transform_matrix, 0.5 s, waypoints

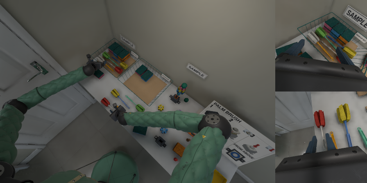R 556 175 78, 22 70 -68, 96 -29 0, 30. L 867 482 150, 78 27 -57, 33 -95 0, 107. Base. Camera 399 -142 1040, 36 20 -91, 43 -90 -3
right matrix: 0.199 0.956 0.215 0.556 0.651 -0.293 0.700 0.175 0.732 0.001 -0.681 0.078; gripper: 0.030
left matrix: 0.541 0.326 0.776 0.867 0.187 -0.945 0.267 0.482 0.820 0.001 -0.572 0.150; gripper: 0.107
base: 0.000 0.000 0.000

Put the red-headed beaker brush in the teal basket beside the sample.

right matrix: 0.199 0.956 0.215 0.570 0.652 -0.293 0.699 0.214 0.732 0.001 -0.682 0.023
left matrix: 0.540 0.326 0.776 0.867 0.187 -0.945 0.266 0.482 0.820 0.001 -0.572 0.150
